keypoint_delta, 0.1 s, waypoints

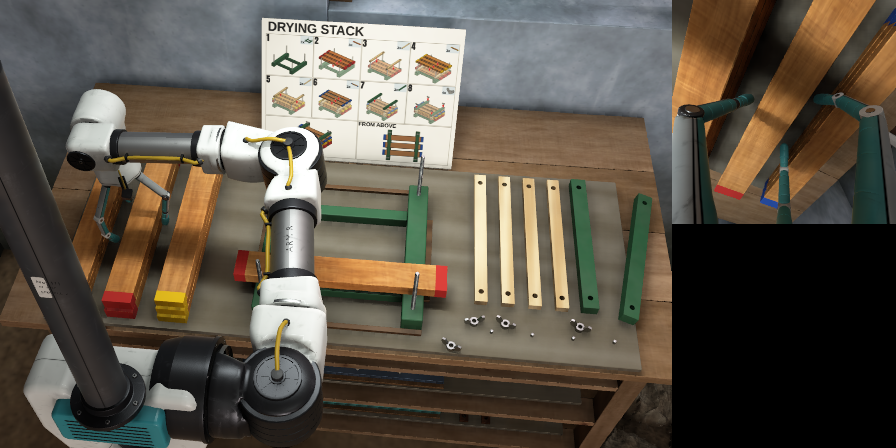R -419 1250 935, 0 100 0, -100 0 10, 102, tips 0 -58 199, 49 28 199, -49 29 199. Base. Camera 1302, -1 81 59, 100 1 0

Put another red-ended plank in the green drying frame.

R500501499474499504525499498t500514500i487493500m512493500 B500500500
